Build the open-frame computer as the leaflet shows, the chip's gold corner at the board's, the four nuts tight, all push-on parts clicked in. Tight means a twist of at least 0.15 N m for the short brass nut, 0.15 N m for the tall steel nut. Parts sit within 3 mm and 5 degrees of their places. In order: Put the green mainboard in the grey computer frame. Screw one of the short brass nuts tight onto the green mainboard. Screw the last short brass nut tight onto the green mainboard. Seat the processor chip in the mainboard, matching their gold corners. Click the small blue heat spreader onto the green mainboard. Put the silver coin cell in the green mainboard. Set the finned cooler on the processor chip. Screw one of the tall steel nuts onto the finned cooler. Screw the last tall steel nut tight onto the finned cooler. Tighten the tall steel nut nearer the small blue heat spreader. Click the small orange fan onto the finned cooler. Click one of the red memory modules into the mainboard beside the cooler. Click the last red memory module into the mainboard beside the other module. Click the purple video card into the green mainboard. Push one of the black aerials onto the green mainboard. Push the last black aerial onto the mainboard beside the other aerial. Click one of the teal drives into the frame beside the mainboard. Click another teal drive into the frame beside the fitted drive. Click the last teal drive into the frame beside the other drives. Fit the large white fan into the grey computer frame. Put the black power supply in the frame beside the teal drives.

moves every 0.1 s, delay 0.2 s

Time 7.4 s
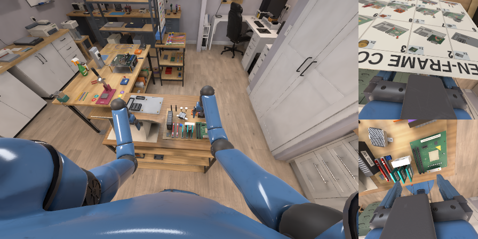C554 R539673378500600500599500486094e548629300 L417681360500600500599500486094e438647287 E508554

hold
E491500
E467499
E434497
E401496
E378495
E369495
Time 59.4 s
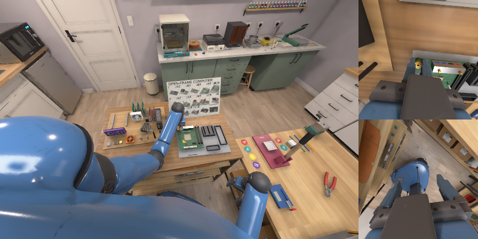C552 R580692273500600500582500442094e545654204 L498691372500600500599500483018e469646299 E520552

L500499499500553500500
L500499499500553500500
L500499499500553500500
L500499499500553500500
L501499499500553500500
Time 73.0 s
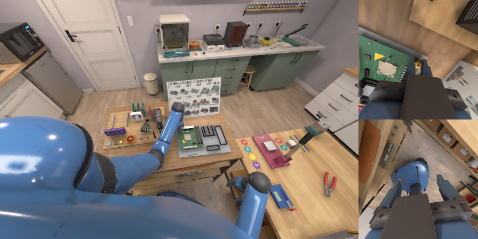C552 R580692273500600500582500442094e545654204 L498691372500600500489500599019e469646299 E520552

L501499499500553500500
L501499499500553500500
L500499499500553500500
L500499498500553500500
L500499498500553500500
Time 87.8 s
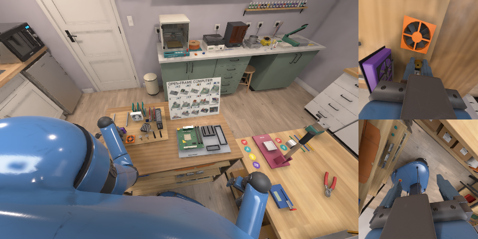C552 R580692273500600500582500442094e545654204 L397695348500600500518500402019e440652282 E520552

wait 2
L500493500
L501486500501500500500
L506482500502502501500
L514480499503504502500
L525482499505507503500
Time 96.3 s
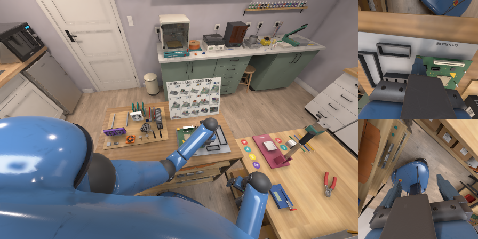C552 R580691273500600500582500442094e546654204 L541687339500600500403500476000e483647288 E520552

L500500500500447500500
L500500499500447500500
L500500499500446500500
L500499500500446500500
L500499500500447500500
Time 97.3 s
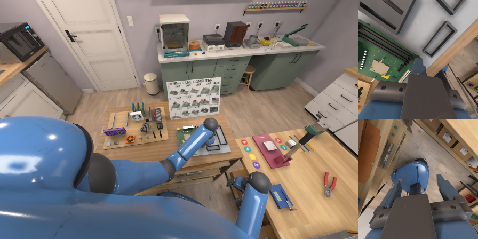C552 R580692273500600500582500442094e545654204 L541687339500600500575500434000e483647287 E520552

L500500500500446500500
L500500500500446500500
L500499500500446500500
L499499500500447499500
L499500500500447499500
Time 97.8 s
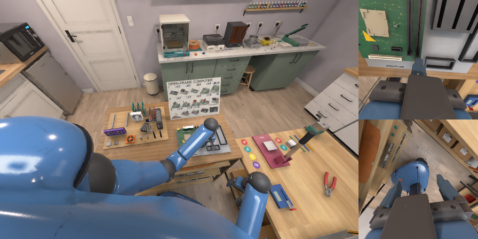C552 R580692273500600500582500442094e545654204 L541687339500600500598500522000e484647287 E520552

L500500499500446500500
L500500500500446500500
L500500500500447500500
L500500500500450500500
L500503500500469500500
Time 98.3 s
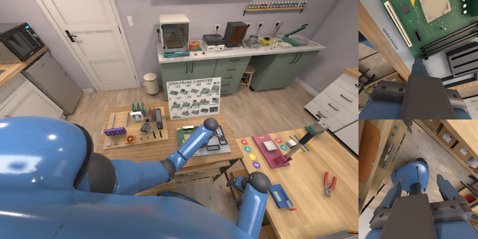C552 R580692273500600500582500442094e545654204 L541687339500600500521500598000e483647287 E520552

L500506500500494500500
L500506499500522500500
L500506500500544500500
L500506500500553500500
L500506500500555500500
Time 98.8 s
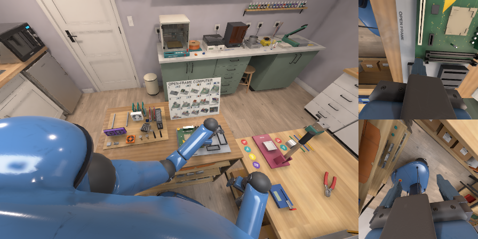C552 R580692274500600500582500442094e546654205 L542687340500600500527500596000e484647288 E520552

L500506500500555500500
L500506500500555500500
L500506500500555500500
L500506501500555501500
L500505501500555501500
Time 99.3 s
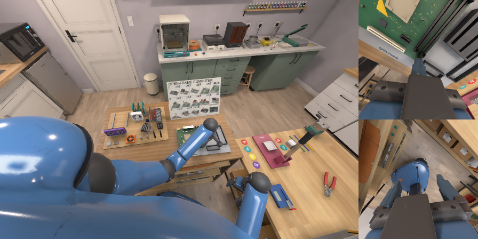C552 R580692274500600500582500442094e546654205 L541687340500600500593500535000e484647288 E520552

L500505501500555500500
L501505501500555500500
L501505501500555500500
L501505501500555500500
L501505501500555500500
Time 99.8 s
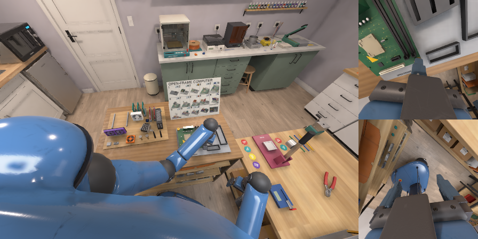C552 R580691274500600500582500442094e546654205 L541687340500600500578500437000e484647288 E520552

L501505501500555500500
L501505501500555500500
L501505501500555500500
L502505500500555500500
L502505500500555500500
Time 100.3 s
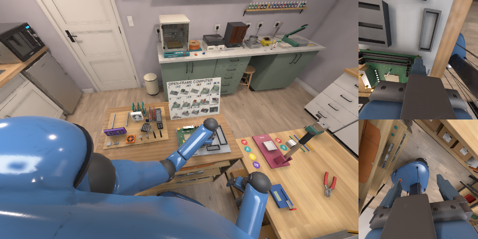C552 R580691274500600500582500442094e546654205 L541687340500600500486500401000e484647288 E520552

L502505500500555500500
L502505500500555500500
L502505500500555500500
L502505499500555500500
L501505499499556500500
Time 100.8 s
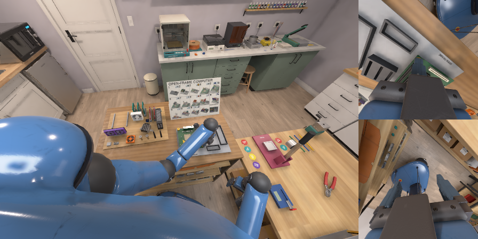C552 R580691274500600500582500442094e546654204 L541687340500600500404500472000e484647288 E520552

L501505499499556500500
L501505499500551500500
L501505499500532500500
hold
hold
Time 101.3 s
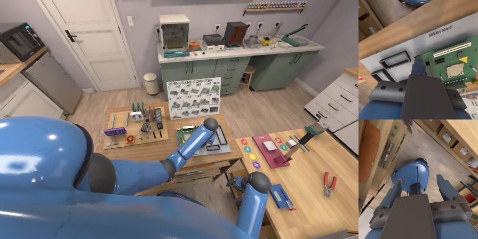C552 R580691273500600500582500442094e546654204 L541687340500600500418499557000e484647288 E520552

hold
L501502499
L501500499500497500500
L501499499500478499500
L500499499500458499500
L499499500500449500500
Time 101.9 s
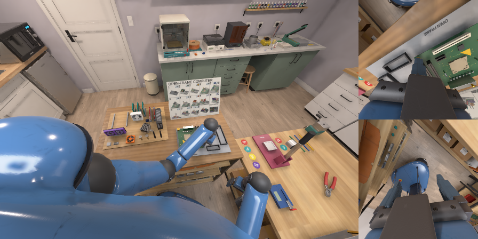C552 R580692273500600500582500442094e545654204 L541687339500600500415500552000e483647287 E520552

L499500500500446500500
L500500500500446500500
L500500500500446500500
L501500500500447500500
L500500500500446500500
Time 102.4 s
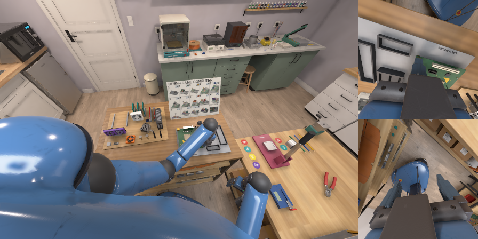C552 R580691273500600500582500442094e546654204 L541687339500600500415500447000e483647287 E520552

L500499500500446500500
L500500500500446500500
L500500500500446500500
L500500500500447500500
L500500500500447500500
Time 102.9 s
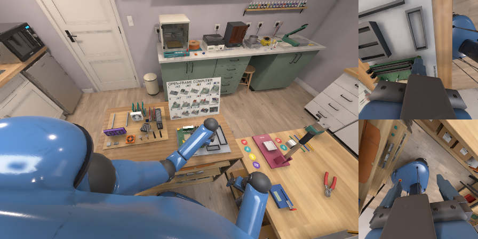C552 R580692273500600500582500442094e545654204 L541687339500600500503500400000e483647287 E520552

L500500499500447500500
L500499499500446500500
L500500500500446499500
L500500500500447499500
L499500500500446500500
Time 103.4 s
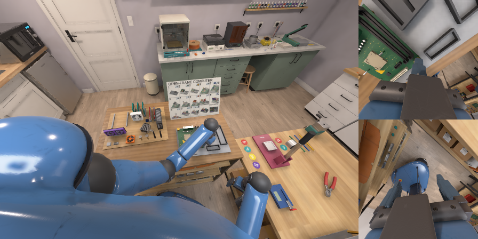C552 R580692273500600500582500442094e545654204 L541687339500600500582500442000e483647287 E520552

L500500500500446500500
L500500500500447500500
L500499500500447500500
L500499500500446500500
L500500500500446500500
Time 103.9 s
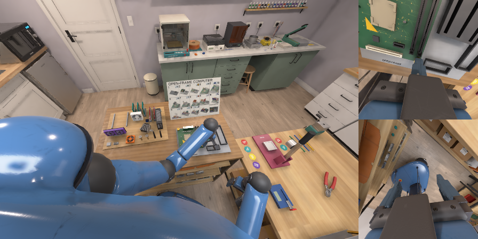C552 R580692273500600500582500442094e545654204 L541687339500600500591500541000e483647287 E520552

L500500500500446500500
L500500500500446500500
L500500500500450500500
L500503500500470500500
L500506500500494500500
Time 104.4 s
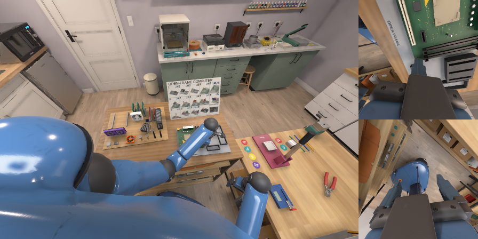C552 R580692273500600500582500442094e545654204 L541687339500600500502500600000e484647287 E520552

L499506499500522500500
L499506499500544500500
L499506500500553500500
L499506500500555500500
L499506500500555500500
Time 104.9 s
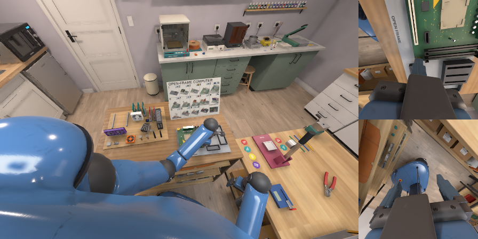C552 R580692274500600500582500442094e546654205 L541688340500600500547500588000e483647288 E520552

L499506500500555501500
L500506501500555501500
L500506501500555500500
L500506501500555500500
L500505501500554500500
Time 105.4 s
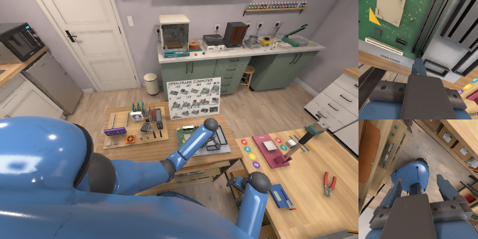C552 R580692274500600500582500442094e546654205 L541688340500600500599500515000e484647288 E520552

L500505501500555500500
L501505501500555500500
L501505501500555500500
L501505501500555500500
L502505501500555500500
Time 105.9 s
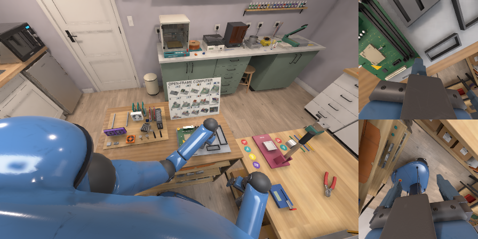C552 R580691274500600500582500442094e546654205 L541688340500600500555500416000e484647288 E520552

L502505501500555500500
L502505501500555500500
L502505500500555500500
L502505500500555500500
L502505500500556500500
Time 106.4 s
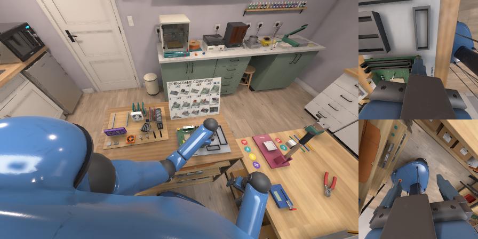C552 R580691274500600500582500442094e546654204 L541688340500600500456500410000e484647288 E520552

L502505500500556500500
L502505499500555500500
L502505499499555500500
L502505499499555500500
L501505499500555499500
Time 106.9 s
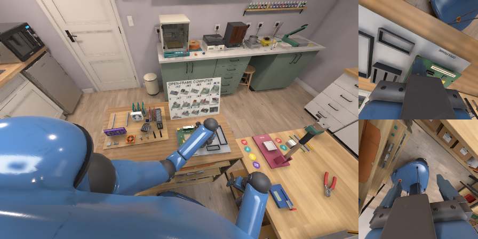C552 R580691273500600500582500442094e546654204 L541688340500600500400500493000e484647288 E520552

L501505499500551499500
L501505498500532500500
L501505499500512500500
hold
L500505499
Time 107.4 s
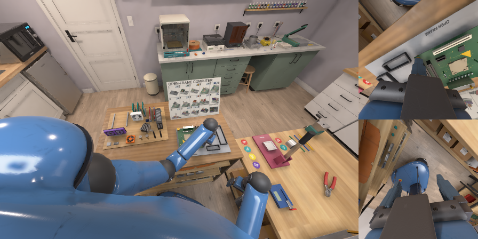C552 R580691273500600500582500442094e546654204 L541688340500600500419500558000e484647287 E520552

hold
L500502499
L500500499499497500500
L500499499499478500500
L500499499500457500500
L500499499500448500500
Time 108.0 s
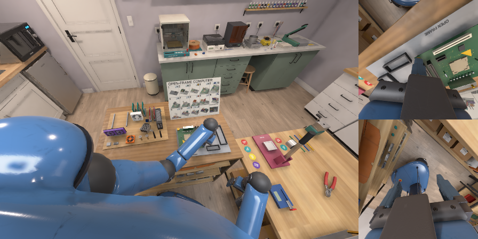C552 R580692273500600500582500442094e545654204 L541687339500600500407500537000e483647287 E520552

L500500500500447500500
L500500500500446500500
L500500500500446500500
L500500500500447500500
L500500500500447500500
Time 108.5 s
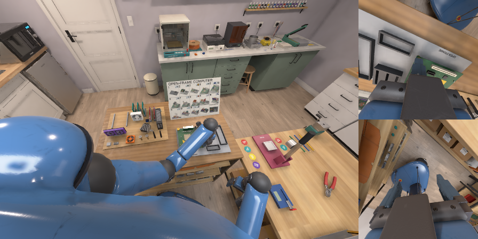C552 R580691273500600500582500442094e545654204 L541687339500600500421500439000e483647287 E520552

L500500500500446500500
L500500500500446500500
L500500500500446500500
L500499500500446500500
L500499500499447500500
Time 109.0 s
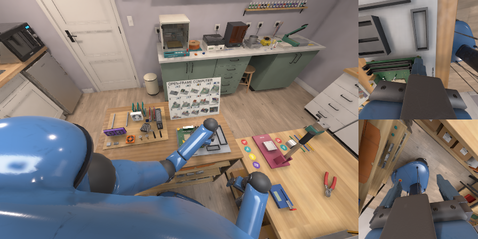C552 R580692273500600500582500442094e545654204 L541687339500600500513500401000e483647287 E520552

L500500500499447500500
L499500500500446500500
L500500500500446500500
L500500499500446500500
L500500500500447500500
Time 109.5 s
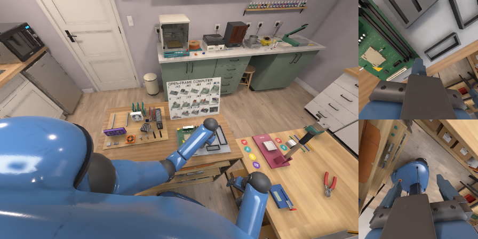C552 R580692273500600500582500442094e545654204 L541687339500600500592500461000e483647287 E520552

L500500500500447500500
L500500500500446500500
L500500500500446500500
L500499500500447500500
L500499500500447500500
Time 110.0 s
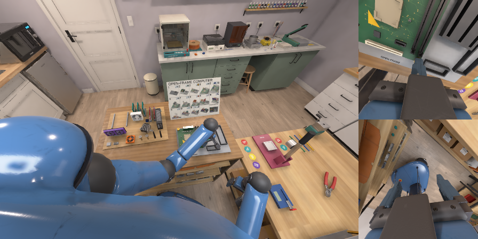C552 R580692273500600500582500442094e545654204 L541687339500600500586500551000e483647287 E520552

L500500500500446500500
L500500500500446500500
L500500500500450500500
L500503500500470500500
L500506500500494500500
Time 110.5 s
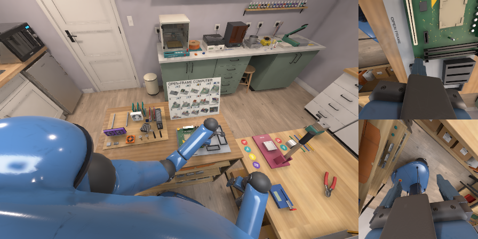C552 R580692273500600500582500442094e545654204 L541687339500600500502500600000e483647287 E520552

L499506499500521500500
L499506499500544500500
L499506500500553500500
L499506500500555500500
L499506500500555500500
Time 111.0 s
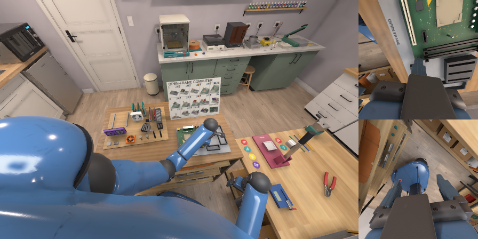C552 R580692274500600500582500442094e546654205 L541688340500600500546500589000e483647288 E520552

L499506500500555501500
L500506501500555501500
L500506501500555500500
L500506501500555500500
L500506501500555500500
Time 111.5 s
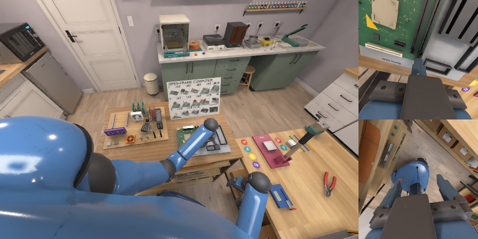C552 R580691274500600500582500442094e546654205 L541688340500600500600500494000e484647288 E520552

L500505501500555500500
L501505501500555500500
L501505501500555500500
L501505501500555500500
L502505501500555500500
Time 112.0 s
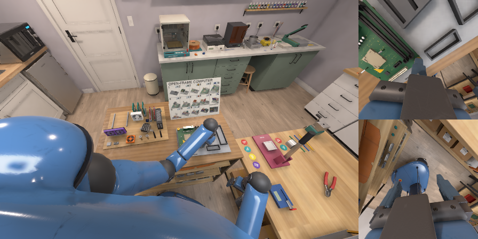C552 R580691274500600500582500442094e546654205 L541688339500600500546500411000e484647288 E520552

L502505501500555500500
L502505501500555500500
L502505500500555500500
L502505500500555500500
L502505500500555500500
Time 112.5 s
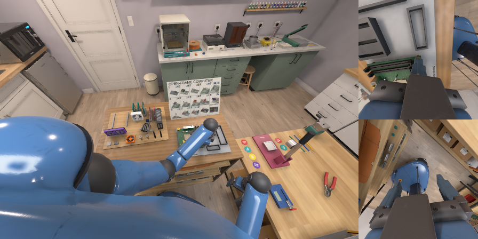C552 R580691274500600500582500442094e546654204 L541688340500600500456500410000e484647288 E520552

L502505500500555500500
L502505499499555500500
L502505499499555500500
L502505499500555499500
L501505499500555499500
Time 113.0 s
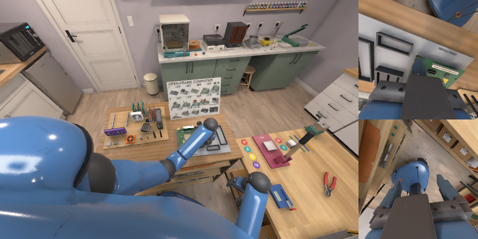C552 R580691273500600500582500442094e546654204 L541688340500600500400500503000e484647288 E520552

L501505499500552500500
L501505499500532500500
L500505499499512500500
hold
hold
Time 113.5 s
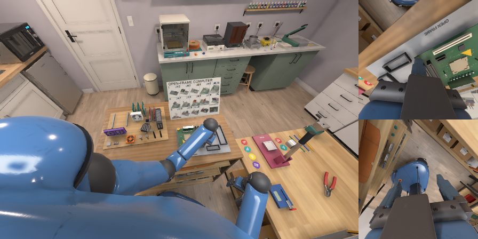C552 R580691273500600500582500442094e546654204 L541688340500600500419500559000e484647288 E520552

L500502499
L500500499500497500500
L500499499500477500500
L500499499500457500500
L500499499500449500500
L500499500500447500500
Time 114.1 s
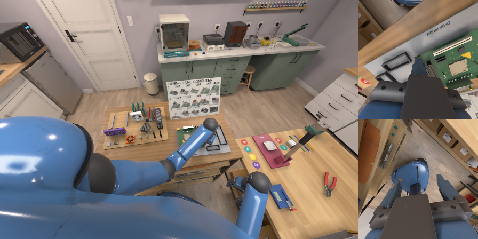C552 R580691273500600500582500442094e545654204 L541688339500600500404500527000e483647287 E520552

L500500500500446500500
L500500500500446500500
L500500500500446500500
L500500500500446500500
L500500500500446500500
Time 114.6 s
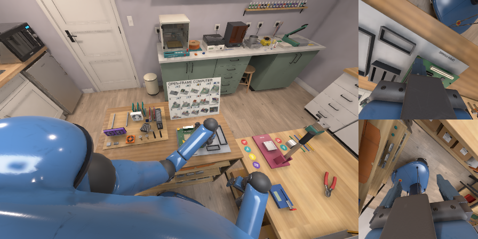C552 R580691273500600500582500442094e545654204 L541687339500600500421500439000e483647287 E520552

L500500500500446500500
L500500500500447500500
L500500500500447500500
L500500500500446500500
L500500499500446500500
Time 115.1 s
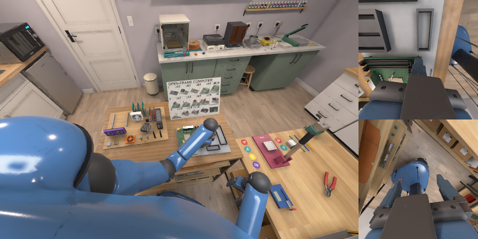C552 R580692273500600500582500442094e545654204 L541687339500600500512500401000e483647287 E520552

L500500499500446500500
L500500500500447500500
L500500500500447500500
L500499500500446500500
L500499500500446500500
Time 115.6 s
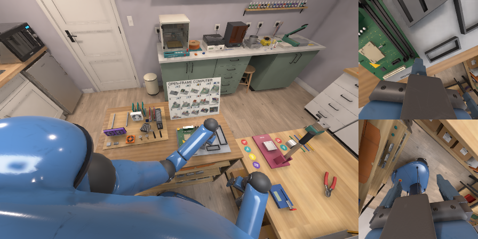C552 R580692273500600500582500442094e545654204 L541688339500600500595500470000e483647287 E520552

L500500500500446499500
L499500500500446499500
L499500500500447500500
L500500500500447500500
L500500500500446500500
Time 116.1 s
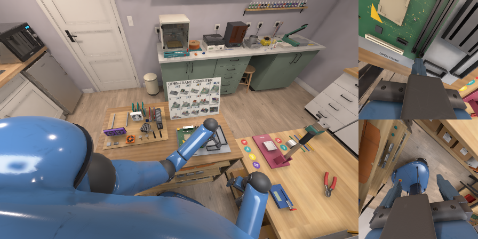C552 R580692273500600500582500442094e545654204 L541688339500600500574500567000e483647287 E520552

L500500500500446500500
L500500500500450500500
L500503500500469500500
L500505500500494500500
L500506499500522500500
